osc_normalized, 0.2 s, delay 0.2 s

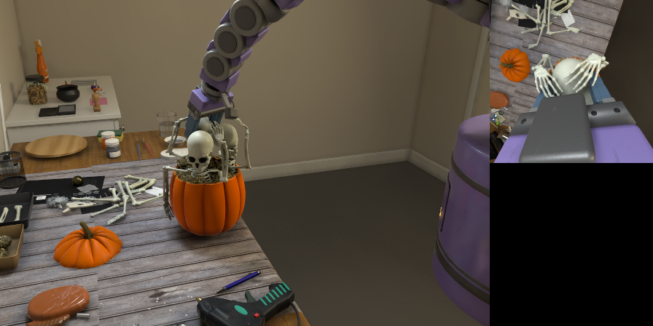R 773 -17 261, 44 -9 -90, -18 -98 1, 61. Base. Camera 35 815 638, 54 -75 -39, -81 -59 1

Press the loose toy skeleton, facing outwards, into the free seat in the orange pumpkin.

[0.002, 0.000, -0.028, 0.000, 0.000, 0.000, -0.09, 0.000, 0.000, 0.000]
